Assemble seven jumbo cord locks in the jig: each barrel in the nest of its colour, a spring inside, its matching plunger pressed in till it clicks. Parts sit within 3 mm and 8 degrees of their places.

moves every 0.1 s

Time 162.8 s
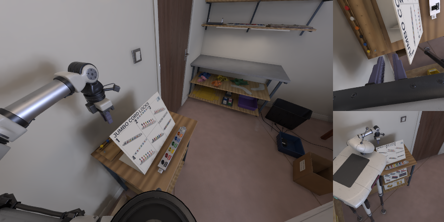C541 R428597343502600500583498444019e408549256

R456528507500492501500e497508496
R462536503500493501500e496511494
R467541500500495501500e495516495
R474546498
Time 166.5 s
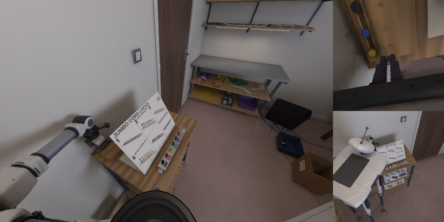C541 R402653342501600500588499452009e403578254

R504451501e501477496
R507448500e501478497
R510447501e502475498
R513447501
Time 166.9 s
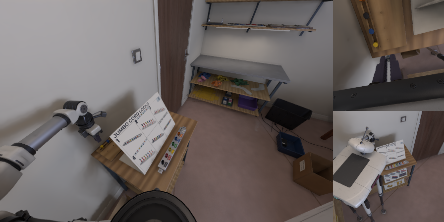C541 R405631342501600500588499452008e404567252

R516450501
R517449501500500499500
R519450501
R521451500
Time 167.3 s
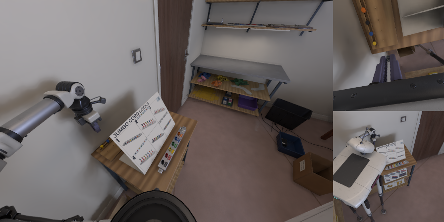C541 R412610342501600500588499452008e406556252

R527454498
R533459495
R539468491
R545477489
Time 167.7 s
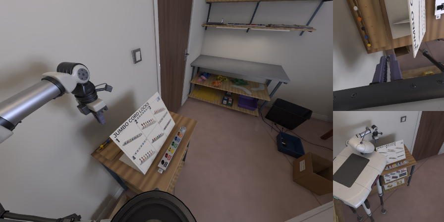C541 R425595340501600500588499452008e409546252

R549488486
R550499485
R550510485e500499501
R549519486e494516509
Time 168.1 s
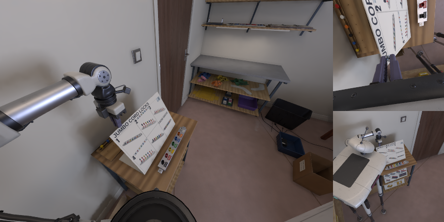C541 R448595333501600500588499452008e410543251

R546527488e493520513
R542532490e496514515
R539536491500500500500
R537539492
